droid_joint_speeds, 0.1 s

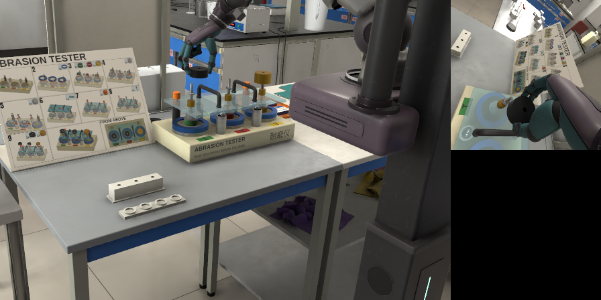R joints -22 53 -38 85 -102 -66 63, 603 85 238, 0 0 -100, 35 94 0, 45, tips 15 16 124, 23 75 125, 6 75 125, -10 42 56, -22 42 51. Torso joints 869. Base. Camera -577 876 584, 73 -56 -39, -59 -81 6

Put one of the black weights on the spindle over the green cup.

[-0.05, -0.02, 0.01, 0.05, 0.02, 0.04, -0.01, 0.69, 0.000, 0.000, 0.000, 0.000, 0.000, 0.000, 0.000, 0.000, 0.000, 0.000, 0.000, 0.000, 0.000, 0.000, 0.000, 0.000, 0.000, 0.000, 0.00]
